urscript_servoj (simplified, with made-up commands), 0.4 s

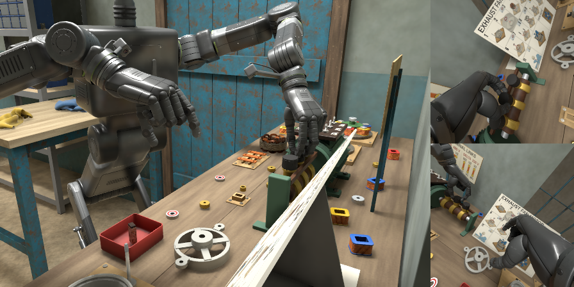R joints 71 56 -53 114 -109 57 -154, 513 -152 239, 18 28 -94, 82 48 31, 51, tips 15 2 124, 15 91 126, 6 44 74, -10 41 66, -22 39 60. L joints 118 39 -123 100 78 -43 49, 557 152 160, 0 0 -100, -94 34 0, 24, tips 16 -27 124, 25 -65 125, 6 -67 126, -10 -42 56, -22 -42 51. Torso joints 268. Camera 1002 -451 414, -74 60 -32, 63 78 1
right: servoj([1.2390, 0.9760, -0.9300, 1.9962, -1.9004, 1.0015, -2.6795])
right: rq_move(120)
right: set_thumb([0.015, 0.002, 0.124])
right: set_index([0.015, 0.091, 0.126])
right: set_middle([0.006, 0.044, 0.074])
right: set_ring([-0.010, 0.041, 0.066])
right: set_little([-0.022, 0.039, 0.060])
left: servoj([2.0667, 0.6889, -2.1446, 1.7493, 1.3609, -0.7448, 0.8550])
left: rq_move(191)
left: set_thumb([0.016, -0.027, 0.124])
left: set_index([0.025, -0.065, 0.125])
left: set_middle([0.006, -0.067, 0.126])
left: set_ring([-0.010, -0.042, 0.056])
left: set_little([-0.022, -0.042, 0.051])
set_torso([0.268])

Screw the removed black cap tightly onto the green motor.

right: servoj([1.2261, 0.9746, -0.9355, 1.9921, -1.9083, 0.9911, -2.6824])
right: rq_move(119)
right: set_thumb([0.015, 0.001, 0.124])
right: set_ring([-0.010, 0.041, 0.065])
right: set_little([-0.021, 0.039, 0.060])
left: servoj([1.8112, 0.7679, -1.8313, 1.5435, 1.8401, -0.8132, -0.2179])
left: rq_move(230)
left: set_thumb([0.015, -0.051, 0.116])
left: set_index([0.022, -0.052, 0.121])
left: set_middle([0.005, -0.055, 0.120])
left: set_ring([-0.011, -0.042, 0.057])
left: set_little([-0.021, -0.042, 0.051])
set_torso([0.273])
